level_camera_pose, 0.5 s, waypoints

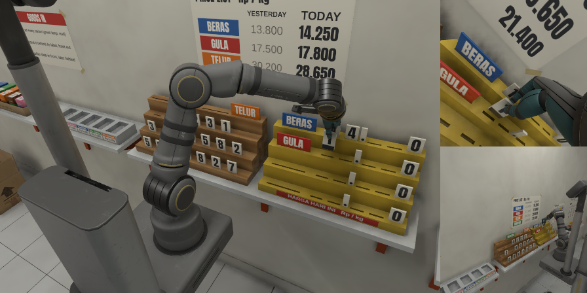R 271 524 767, 4 100 6, 57 -7 82, 0, tips 13 32 105, 13 47 106, 5 37 60. Base. Camera 1585, -5 57 82, 100 9 0
R568631442504600506557493582000t500500500i500500500m500500500 B500500500

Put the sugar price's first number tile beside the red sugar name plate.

R568634442505600506555492583000t500503499i500498499
